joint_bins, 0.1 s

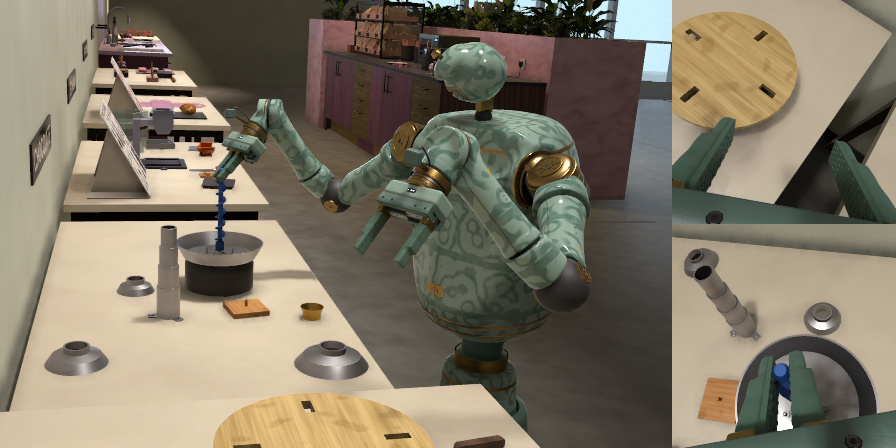R joints 22 50 32 110 106 -122 32, 467 -505 296, 70 13 -71, 19 -98 0, 11. L joints 58 48 -17 115 91 -134 86, 551 375 348, 69 15 -71, 21 -98 0, 78. Torso joints 344. Base. Camera 1249 1429 708, -49 -84 -24, -87 49 5

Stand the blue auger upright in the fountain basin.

128 128 128 128 128 128 128 16 128 128 128 128 128 128 128 181 128 128 128 128
